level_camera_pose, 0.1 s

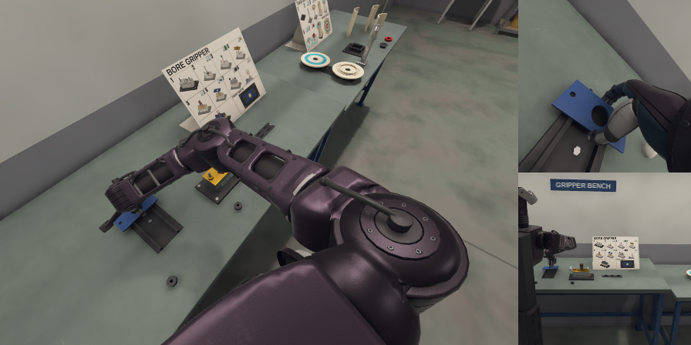R -391 583 257, 0 100 0, -81 0 59, 56, tips 13 4 104, 20 73 105, 5 73 105, -8 34 51, -18 33 45. Base. Camera 617, 0 83 56, 100 0 0
R402646314500600500419500559056t500500500i500500500m500500500r500500500l500500500 B500500500

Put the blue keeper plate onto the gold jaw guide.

R406635317500600500419500559041t500508500i500495500m500496500r500501498l500501498
